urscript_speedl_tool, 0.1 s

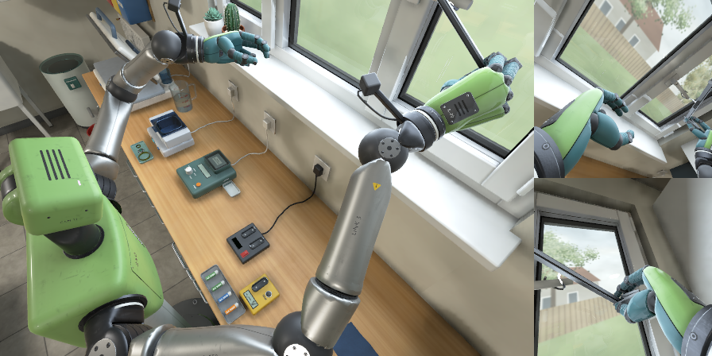R 357 233 419, 66 7 75, 52 -76 -39, 4, tips 14 34 123, 25 52 124, 8 53 124, -10 43 56, -22 42 51. L -19 322 641, 83 13 -55, -55 1 -83, 36, tips 15 -21 124, 24 -72 125, 7 -72 126, -10 -40 65, -21 -39 59. Camera 981, 0 77 63, 100 0 0

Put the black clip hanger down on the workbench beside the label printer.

speedl(in_tool([0.000, 0.000, 0.000, 0.00, 0.00, 0.00]), a=5) # right
rq_move(255) # right
set_thumb([0.000, 0.000, 0.000]) # right
set_index([0.000, 0.000, 0.000]) # right
set_middle([0.000, 0.000, 0.000]) # right
set_ring([0.000, 0.000, 0.000]) # right
set_little([0.000, 0.000, 0.000]) # right
speedl(in_tool([0.000, 0.000, 0.000, 0.00, 0.00, 0.00]), a=5) # left
rq_move(159) # left
set_thumb([0.000, 0.000, 0.000]) # left
set_index([0.000, 0.000, 0.000]) # left
set_middle([0.000, 0.000, 0.000]) # left
set_ring([0.000, 0.000, 0.000]) # left
set_little([0.000, 0.000, 0.000]) # left
